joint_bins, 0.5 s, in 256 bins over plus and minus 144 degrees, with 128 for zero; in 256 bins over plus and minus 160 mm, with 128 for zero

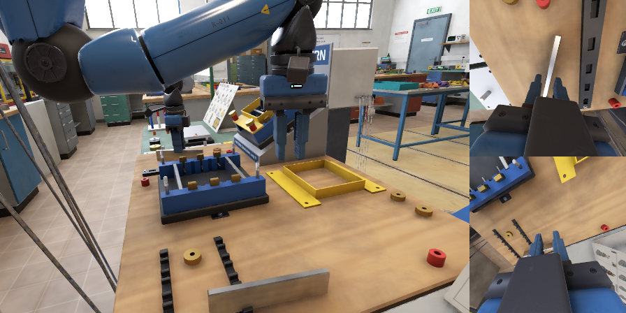R joints 40 -7 117 0 -110 -80, 313 -412 174, 0 0 -100, 64 -77 0, 22. L joints -16 13 70 0 -83 -39, 491 95 46, 0 0 -100, -83 -56 0, 27. Torso joints 845. Base. Camera -64 -588 313, 74 58 -34, 60 -80 -4

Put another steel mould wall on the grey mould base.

128 128 128 128 128 128 60 128 128 125 128 130 128 73 128 128 128 128
